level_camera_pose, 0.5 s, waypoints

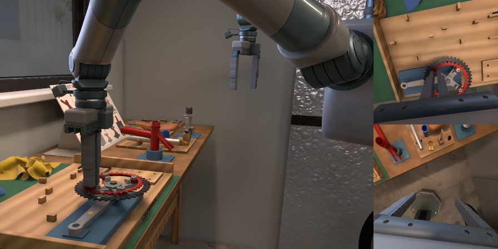R 225 70 1250, 0 100 0, 68 0 73, 128. L -204 262 688, 0 100 0, 22 0 97, 10. Camera 1158, 1 18 98, 100 -4 0
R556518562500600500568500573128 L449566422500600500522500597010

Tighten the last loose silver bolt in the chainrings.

L449565422499600501599500512000
